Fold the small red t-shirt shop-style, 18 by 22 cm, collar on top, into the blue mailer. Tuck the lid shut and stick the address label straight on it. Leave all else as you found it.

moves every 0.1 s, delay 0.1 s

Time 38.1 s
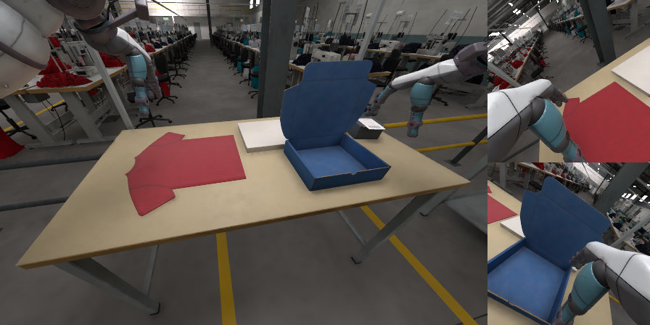C539 R612555369500600499479501598119t521486652i530630654m506630655e674547255 L435541370499600500521500402119t522514652i530370654m506370654e361535275

hold
R489502499500498500500t500503501i500497501m500496500 L500505496500503500500t500497501i500503501m500504500
R472504498500494500500t500507501i500493501m500493500 L499512490500507500500t500493501i500507501m500507500
R458505497500492500500t500510501i500490501m500490500 L498517485500509500500t500490501i500510501m500510500
R453505496500491500500t500511500i500490500m500489500 L497518484500510499500t500489500i500510500m500511500
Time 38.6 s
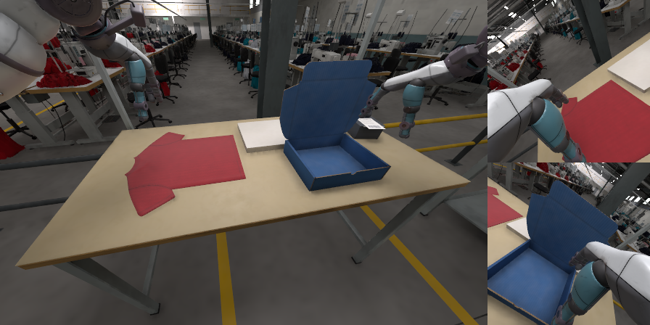C539 R605556369500600499474501597112t521492653i530624655m506625654e673543256 L434544368499600500514500401112t522508653i530376655m506375654e359536273

R454505496501491500500t500510500i500490500m500489500 L497518484500511499500t500490500i500510500m500511500
R456506497501491501500t500510500i500490500m500489500 L498518484500511500500t499490500i500510500m500511500
R456507497500491501500t500511500i500490500m500489500 L499518484500510500500t499489500i500510500m500511500
R455506497500490501500t500511500i500490500m500489500 L499518484499510499500t500489500i500511500m500511500
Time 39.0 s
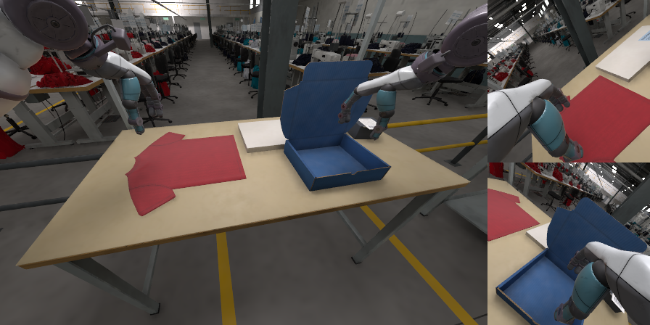C539 R586559367501600500462501593086t521505653i530611655m506611654e672525258 L434551361499600501499501400086t521496653i530389655m506389654e354542266

R454506497500490501500t500511500i500489500m500489500 L498518485499510499500t500489500i500511500m500511500
R454506497501491501500t500511500i500489500m500489500e485466518 L498518485500511500500t500490500i500511500m500511500e488507480
R455506497501491501500t500510500i500489500m500489500e482468520 L498518484500511500500t500490500i500511500m500511500
R455506497500491501500t500509500i500489500m500489500e482471521 L498518484500510499500t500491500i500505500m500505500
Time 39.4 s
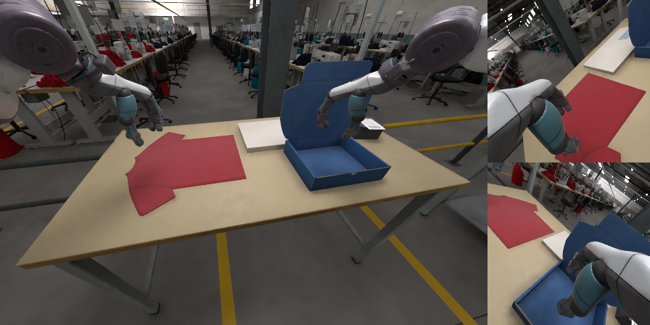C539 R568562366501600500450501587059t521518653i530597655m506597655e666507264 L433559355499600501484500401059t521482653i530403655m506403655e349546258

R455506497500491501500t500509500i500493500m500490500e479472523 L499518484499510499500t500492500i500505500m500505500
R454506497500491501500t500509500i500494500m500495500 L498518485500510500500t500498500i500504500m500504500
R454506497501490501500t500499500m500499500 L499518485500511500500t500498500
R455506496501490501500t500506498i500491498m500496499 L498518484500510499500t501496499i500505499
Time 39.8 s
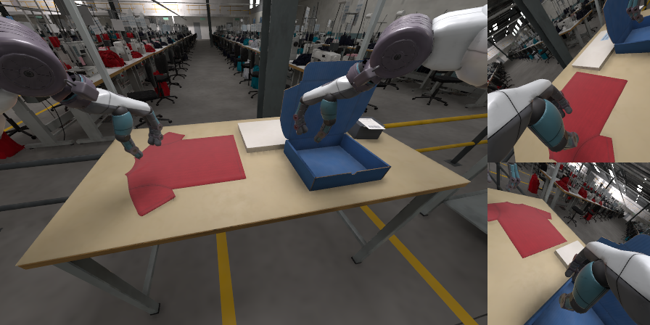C539 R549564364501600499439501580038t521529653i530587655m506587655e657494273 L433566348499600501470500405044t521475653i530410655m506410654e346549250

R458510498500491501500t500501500i500498500m500498500 L499518485499510499500t500499500i500500499
R461517500500493501500t500501500i500499500m500499500 L498519487499509500500i500499500
R464523502500494501500t501507499i500497499m500498499 L498520489500508500500
R465524502500494501500t500500501i500501500m500501500 L498520490500508499500
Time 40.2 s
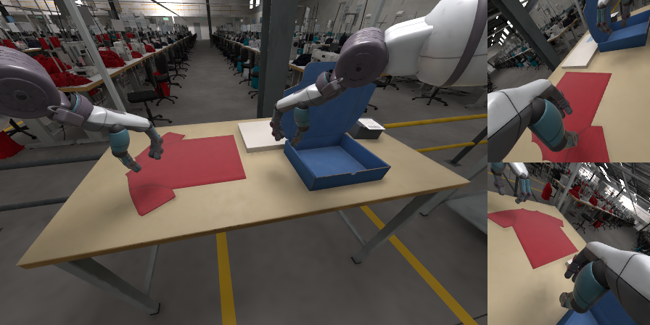C539 R532570363501600500430500572034t521530653i530583655m506585654e646485284 L432574342499600500457500410042t521474653i530411654m506411654e343553242

R466523502500494500500t500501500i500501500m500499500 L499518489500508499500
R466523502500494500500t499498501i500503501m500501501 L499518489500508500500
R466523502501494501500 L499519489500508500500
R466523503501494501500i500501500 L498520489499508500500e496501486
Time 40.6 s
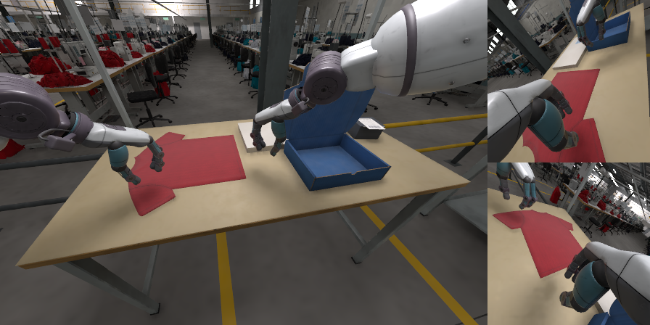C539 R518579364501600500424501566032t521531653i530584654m506584654e634482296 L432582338500600501446500416043t521474653i530411655m506411654e341555236

R466523502500494501500e471503528 L498519489500508500500
R465523502500494500500e477515530 L499518489500508500500
R466524502500494500500e484529531 L499519489500508499500
R466523502500494501500e485531529 L499519490500508499500
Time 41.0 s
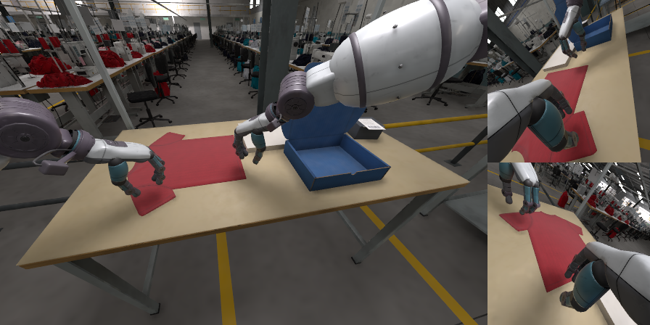C539 R504589365501600500419501559033t521531653i530584654m506585655e622484308 L431590333499600500437500422043t521474653i530411655m506411654e340556231

R475517502500496501500e487520520 L499515492
R488508501501498501500 L499506496500502500500
L499500498500501500500
hold
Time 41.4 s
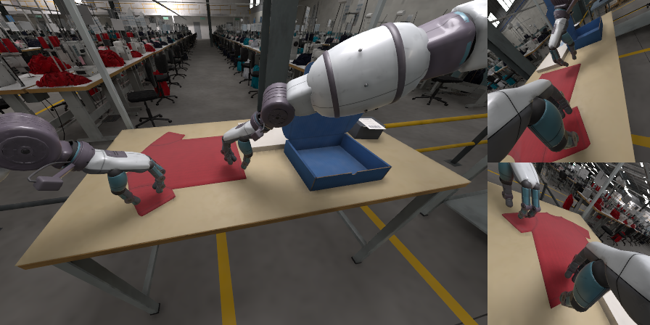C539 R495595365500600500416500554033t521531653i530584654m506585655e616492317 L431595330500600500432500427043t521474653i530411655m506411654e339557226

hold
hold
hold
R500507499e503512504 L500507500
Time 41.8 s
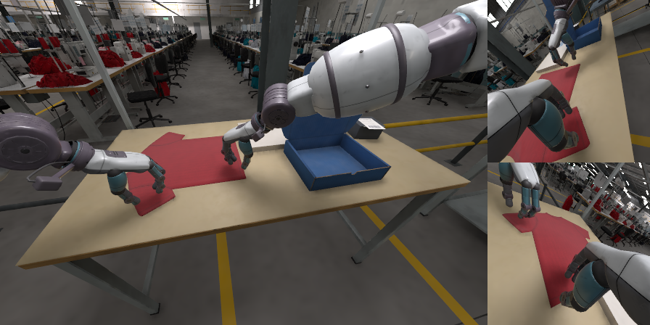C539 R495595365500600500416500554033t521531653i530584654m506585655e616492316 L431595330500600500432500427043t521474653i530411655m506411654e339557226

R500514498e505522507 L501514499
R500519498e504521507 L501519499499500500500
R499517499e499514506 L501517500
R498509499 L500510500
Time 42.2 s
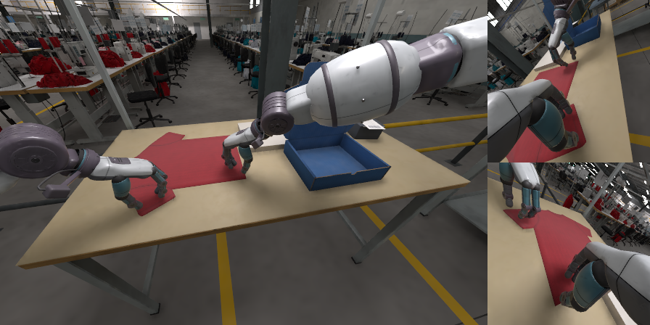C539 R495600364500600500416500555033t521531653i530584654m506585655e617498318 L431600330500600499432500427043t521474653i530411655m506411654e339559226

R499503499
hold
hold
hold
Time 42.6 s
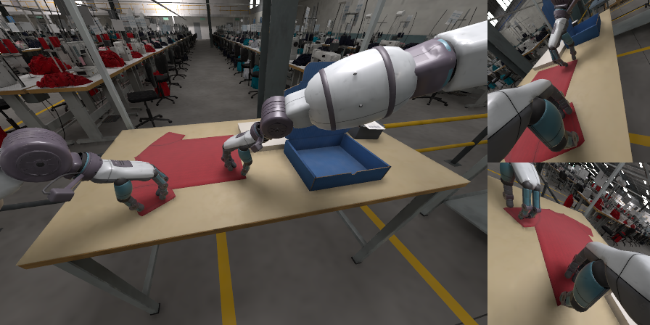C539 R495602364500600500416500554033t521531653i530584654m506585655e617500320 L431602330500600500432500427043t521474653i530411655m506411654e339560226

R500501500 L500502500
R500502500 L500503500
R500503500 L500503500
R500504500 L500502500
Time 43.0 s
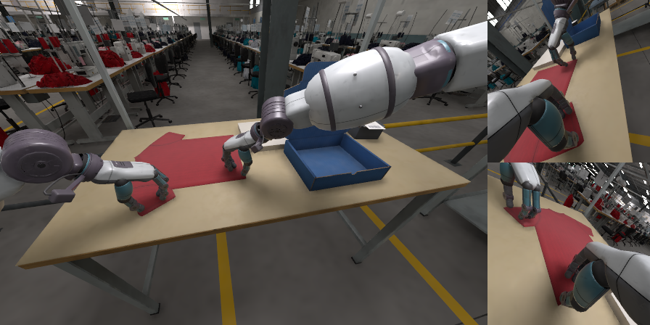C539 R495602364500600500416500554033t521531653i530584654m506585655e617500320 L431603330500600499432500427043t521474653i530411655m506411654e339560226

R500504500 L500503500
R500504500 L500503500
R500503500 L500503500
R500504500 L500503500
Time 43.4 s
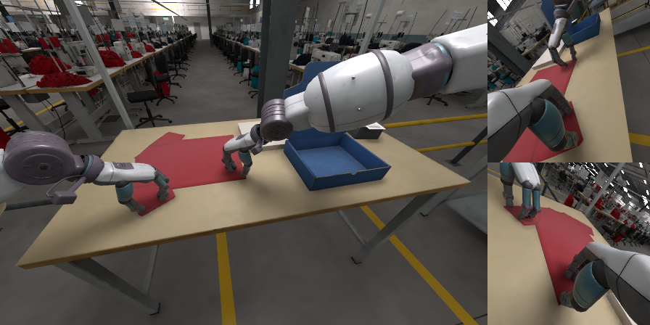C539 R495604364500600500416500554033t521531653i530584654m506585655e617501320 L431604330500600499432500427043t521474653i530411655m506411654e339560225

R500504500 L500504500
R500504500 L500504500t500499500
Rt501500500 Lm500499500
hold
hold
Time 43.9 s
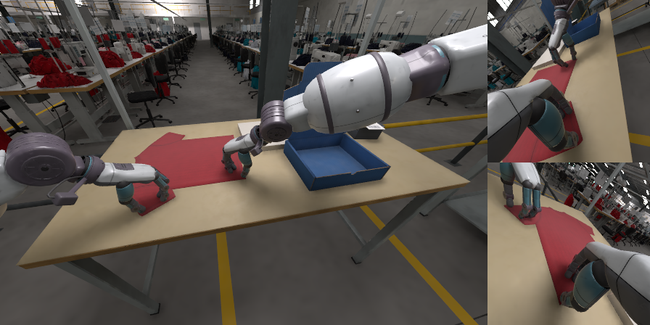C539 R495605364500600500416500555033t520531653i530584654m506585655e617501321 L431604330500600500432500427043t521474653i530411655m506411654e339560226

R500504501499500499500
hold
R500504501499500499500t502499500
Li501500500m499500501
Lt501499500
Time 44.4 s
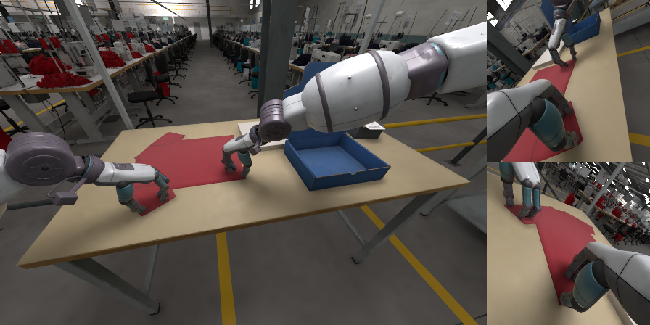C539 R495605364501600499416501554033t521531653i530584654m506584654e616500321 L431604330500600500432500427043t521474653i530411655m506411654e339560226

Rm500501500
Lm500499500
R500504500
hold
Ri500501501
hold
Rt501503500i500498500m500498500 Lt500496500i499504500m500503500
R499504501t500504500i500494500m500496500 Lt500495500i499505500m500505500
R498505502t500504500 Lt500495500i500505500
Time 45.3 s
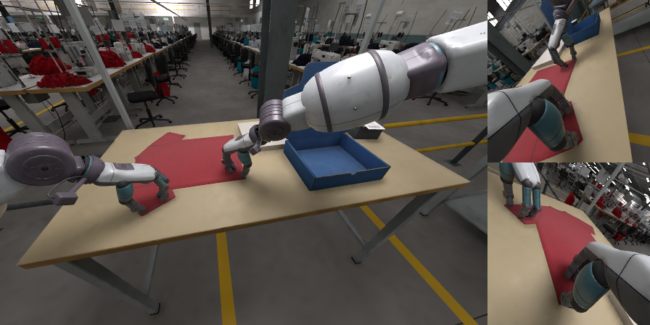C539 R495605364501600499416501554033t521531653i530584655m506584654e615500321 L431604330500600500432500427042t521473653i530411655m506411654e339560226

R498504503t500504500i500494500m500496500 Lt500495500i500505500m500505500
R498505502t500504500i500494499m500496500 Lt500495500i500505500m500505500
R498505502t500504500i500494500m500496501 Lt500495500i500505500m500505500
R498504503t500504500i500494500m500496501 Lt500495500i500506500m500505500
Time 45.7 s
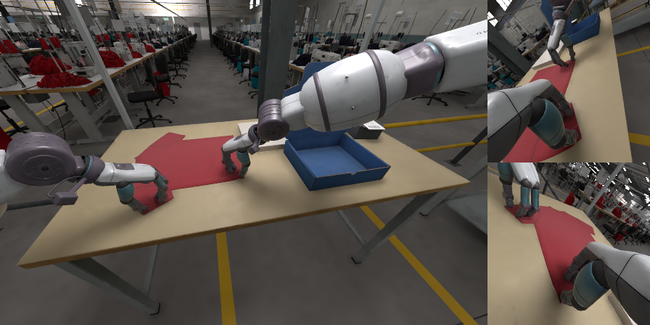C539 R494605365501600499416501554023t521535653i530577655m506579654e615500322 L431604330500600500432500427031t521468653i530417655m506417654e339560226

R497504503t501505500i500495500m500496500 Lt500495500i500506500m500505500
R497505503t500505500i500494500m500495500 Lt500495500i500506500m500505500
Rt500505500i500494500m500495500 Lt500494500i500506500m500505500
R498504502t500505500i500494500m500496500 Lt500494500i500506500m500505500
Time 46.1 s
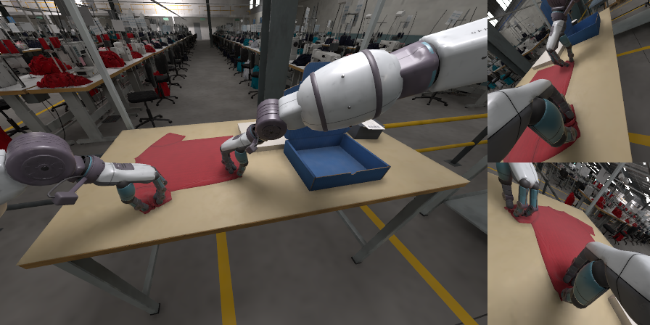C539 R493605366501600499416502554012t521539653i530571655m506573654e613500322 L431604330500600500432500427020t521464654i530424655m506423655e339560226

R498504503t501505500i500493499m500495500 Lt500494500i500506500m500506500
Rt501506500i500493499m500496500 Lt500494500i500507500m500506500
R499504502t501506500m500496500 Lt500493499i500507499m500506499
Rt501506499m500495500 Lt501493499i500507499m500506499
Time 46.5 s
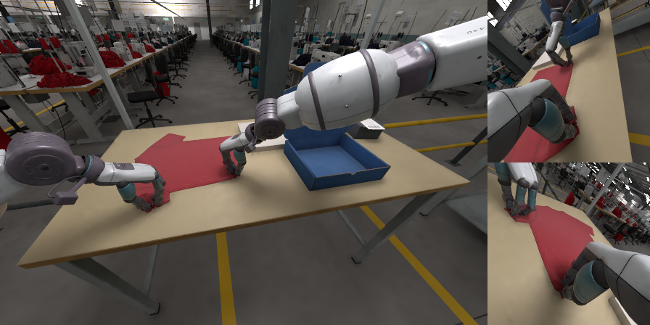C539 R492605366501600499416502554001t521544654i530564655m506567654e612500323 L431604330500600500432500427008t521458654i530431655m506428655e339560226

R500505501t501502499 Lt501493500i500507499m500506500
Rm500495500 Lt501497500m500505500
R500504501t502513497i500491497m500498499 Lt501500500m500505500
Rt503524492i499484494m500495497 Lt501491497i500507497m501503498
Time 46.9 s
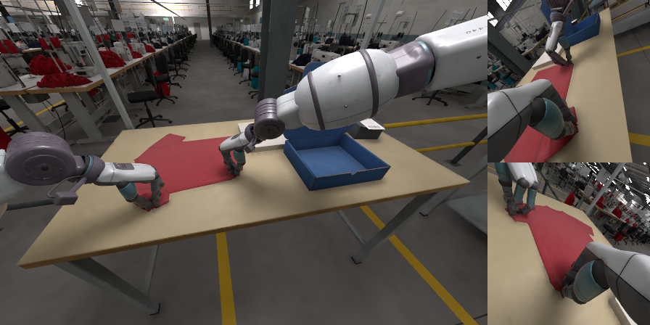C539 R492605366501600499416502554000t521545653i530562655m506563654e612500323 L431604330500600500432500427000t521454654i530435656m505434655e339560226

Rt504533487i498479490m501493495 L499504500t502479493i499514495m501506497
Lt504468488i498521491m501508495
Lt504466486i498524489m501509495
Rm500495497
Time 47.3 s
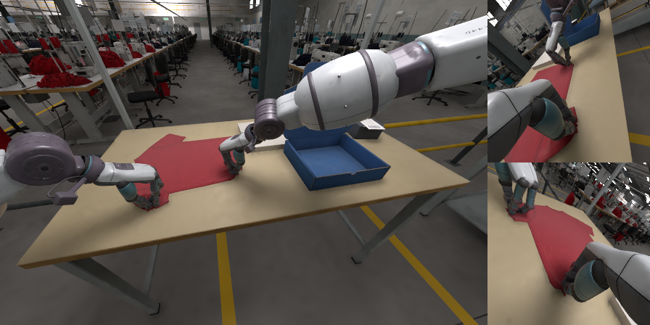C539 R492605366501600499416502554000t520551652i531560654m507560652e612500323 L431604330500600500432500427000t520453654i531437655m506438654e339560226

Li496521490
hold
hold
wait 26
R500501502e501504501 L499496504
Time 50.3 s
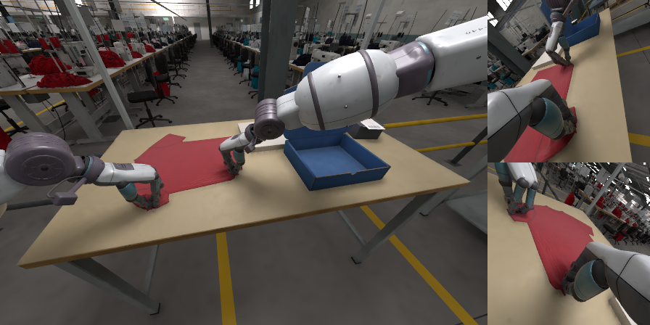C539 R492605366501600499416502554000t520552652i531560654m506560652e612500323 L431604330500600500432500427000t519452653i531437655m507437654e339560226

R501498503e505507500 L498489507
R501496503e506509500 L498484509
R501495503e505508500 L499483508
R500493502500500500500e502504500 L499482508
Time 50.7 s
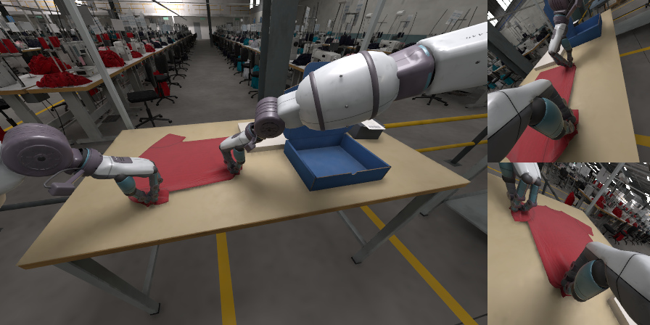C539 R492604367501600499416502554000t520552652i531560654m506560652e614502322 L430600332500600499432500427000t519451653i531437655m507437654e339560227

R500493503e501499499 L498483508
R499493504e500498499 L497483511
R499495504 L497483514
R500496504 L497483516500499501500
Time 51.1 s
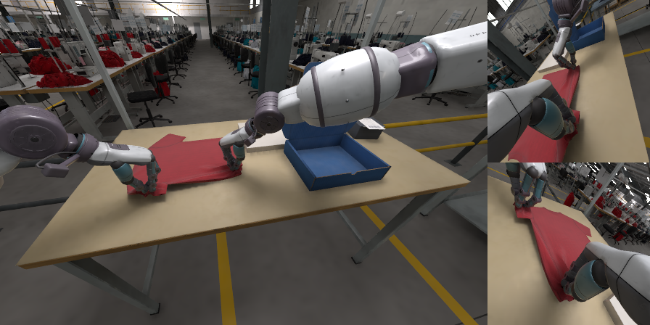C539 R492601368502600499416502554000t520552652i531560654m506560652e614502322 L430592336500600499432500427000t519451653i531437655m507437654e340558231

R500495505 L497484516
R500495505 L497484515
R499496505 L496483516
R499497505 L496486518
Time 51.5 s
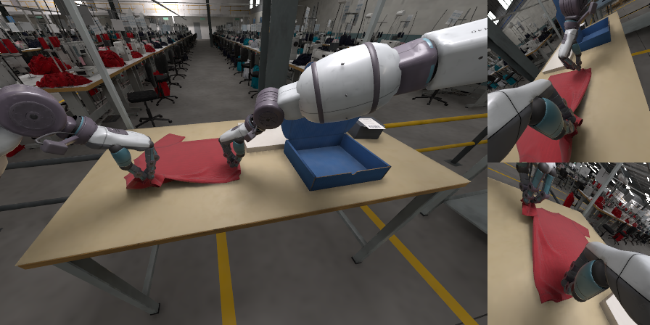C539 R492599370502600499416502554000t520552652i531560654m506560652e614502322 L428585343500600499432499426000t519451653i531437655m507437654e342557237

R499497506 L496489521501500500500
R499498507t504518493i498490495m500498499 L496492522
R499498507 L496492521e506496516
R499498507t504519493i498489494 L495491521
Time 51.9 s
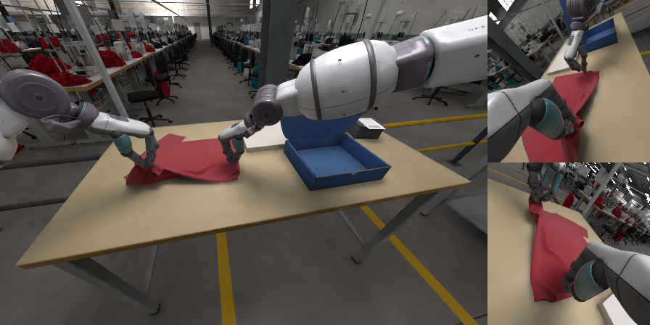C539 R491598372502600499416502554000t520552652i531562654m506560652e613501323 L426581351500600500432500426000t519451653i531437655m507437654e344557244

R499498506t503516493i499490495m500498499 L496491520
R499499504t502509496i499494497m499500500 L498494513
Rt501501499i499499499m500502501 L499498505
Rt500497500i499501500m500503502
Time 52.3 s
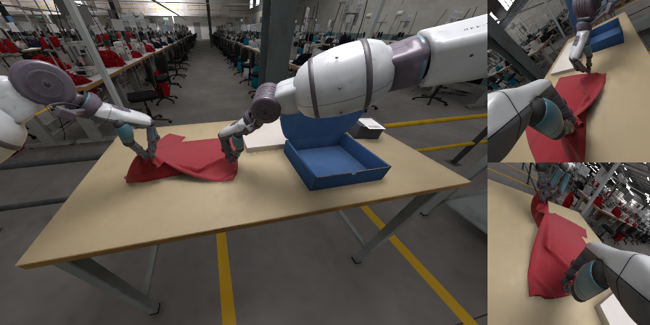C539 R490597375502600499416502554000t520553652i531563654m505561653e612501323 L425578358500600500432500426000t519451653i531437655m507437654e346556250

hold
Rm500502501
hold
hold
Rt502512496i500492497m500496498
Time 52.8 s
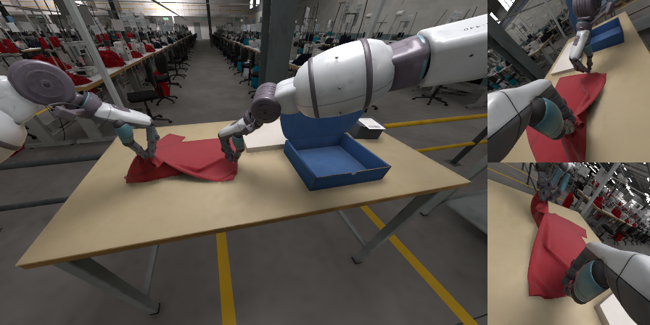C539 R490597375502600499416502554000t520550652i531564654m506564654e612501323 L425578358499600500432500426000t519451653i531437655m507437654e346556250

R500499499501501501500t502515494i499490496m500495497
R497495494503504503500t502503498i500501499m500505499
R495491489505506506500t501481502i500521503m500516502
R494489487507507508500t501469502i502527502m499527501
R494490487507508509500t500471502i500525501m500521501
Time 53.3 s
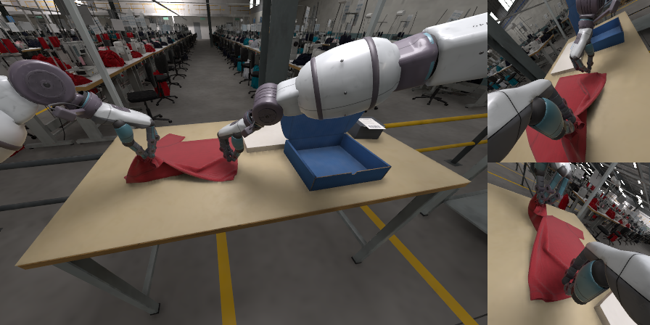C539 R489595373497600503419496558000t520550651i531568654m505569654e614500322 L425578358500600500432500426000t519451653i531437655m507437654e346556250

R494490487507508509500i499514499m501515500
R494491487507508508500t500495500
R494491487507508508500i499502499
R492492487508508508500
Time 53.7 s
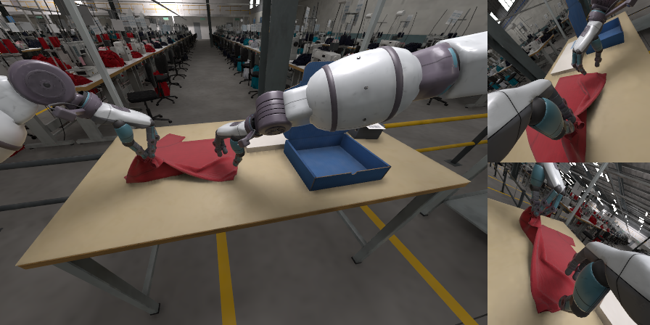C539 R486591368486598514428480566051t520522653i531593655m506592655e621506320 L425578358500600500432500426000t519451653i531437655m507437654e346556250

R486497486508508508500
R480503484508508507500t501501501i499499500
R477506483508508506500
R477506483509508506500
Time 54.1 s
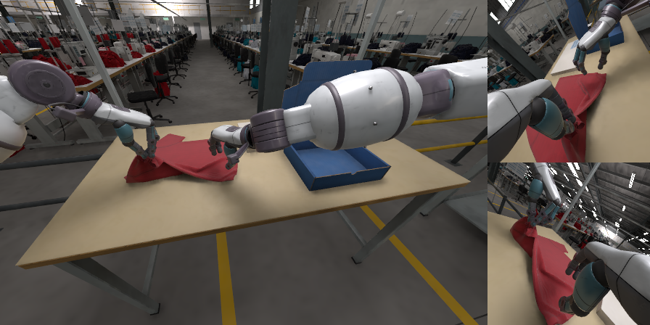C539 R481589363478594526439465571051t521522653i530594655m506593655e621517322 L425578358499600500432500426000t519451653i531437655m507437654e346556250

R477507483509508506500
R477507482509508506500
R477507482508508505500e464527520
R479508485508507505500e464525518 L500500500
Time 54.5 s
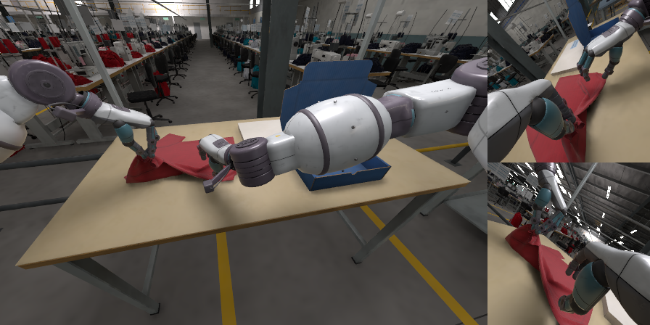C539 R471590356473587540451451572050t521523654i530593655m506593655e611526330 L425578358499600500432500426000t519451653i531437655m507437654e346556250

R486512491505505503500e475518513
R494517497e487513507
R498516502e495510503
R499516502
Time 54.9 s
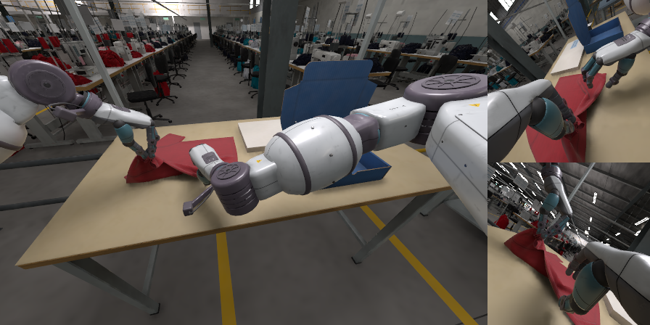C539 R466594352472583548459444572050t521523654i530593655m506593655e601534335 L425578358500600500432500426000t519451653i531437655m507437654e347556250

R500510507
R501504512
R502500514
R502500513
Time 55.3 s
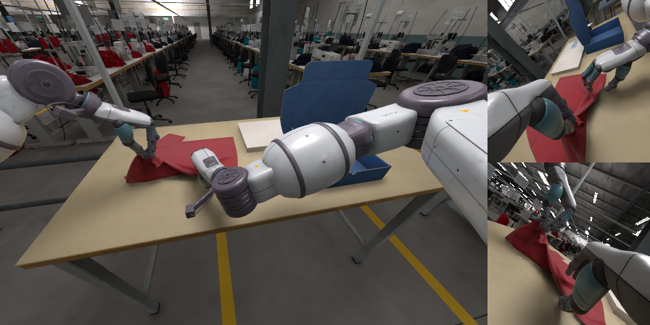C539 R465598355472583548459444572050t521523654i530593655m506593655e601537335 L425578358499600500432500426000t519451653i531437655m507437654e346556250

R501501513
R501501513
R500500508
hold
